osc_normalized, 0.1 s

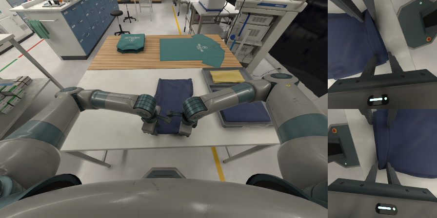R 384 -98 835, 10 5 -99, 96 -26 8, 30. L 392 41 837, 9 -10 -99, -96 26 -11, 42. Base. Head 0 54. Camera 127 0 1415, 58 0 -82, 0 -100 0

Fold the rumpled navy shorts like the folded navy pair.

[0.000, 0.000, 0.000, 0.000, 0.000, 0.000, 0.54, 0.000, 0.000, 0.000, 0.000, 0.000, 0.000, 0.50, 0.000, 0.000, 0.000, 0.000, 0.000]
